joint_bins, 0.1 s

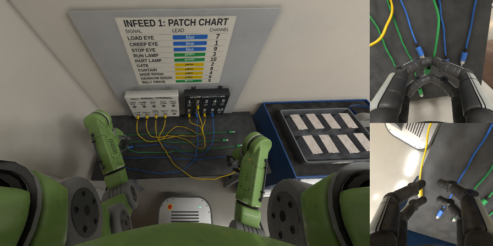R joints 16 -39 43 105 127 140 80, 320 -260 60, -1 2 -100, 86 50 0, 19, tips 19 -17 146, 18 18 147, -18 18 146, -18 -17 147. L joints 24 -8 27 95 116 153 81, 412 344 72, -1 -1 -100, -98 18 1, 0, tips 19 5 144, 18 -5 144, -18 -5 142, -18 4 142. Torso joints 821. Base. Head 0 57. Camera 112 1 793, 53 0 -85, 0 -100 0

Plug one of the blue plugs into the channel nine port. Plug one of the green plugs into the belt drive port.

127 132 128 124 127 129 129 39 128 128 128 128 128 128 128 128 128 128 128 128 127 132 126 125 129 126 131 0 128 128 128 128 128 128 128 128 128 128 128 128 128 124 128 128 128 128
